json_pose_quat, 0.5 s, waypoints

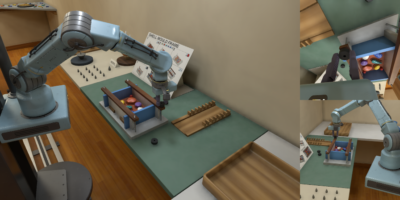R 581 -236 128, 0 0 -100, -99 -12 0, 27. Base. Camera 265 -961 657, 29 78 -55, 94 -35 0
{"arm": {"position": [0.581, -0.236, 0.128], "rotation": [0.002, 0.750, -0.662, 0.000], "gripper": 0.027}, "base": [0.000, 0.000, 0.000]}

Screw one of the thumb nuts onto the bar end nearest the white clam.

{"arm": {"position": [0.582, -0.227, 0.127], "rotation": [0.002, 0.534, -0.846, 0.000], "gripper": 0.000}}
